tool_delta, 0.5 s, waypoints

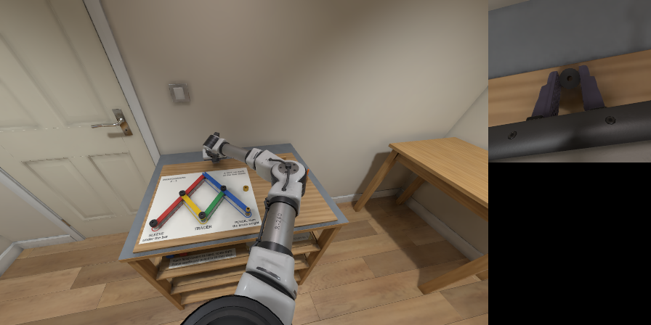R -155 537 712, -12 79 60, 98 0 19, 25. Base. Camera 1374, 0 62 79, 100 0 0

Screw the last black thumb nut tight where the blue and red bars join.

R465460424500500500494 B500500500
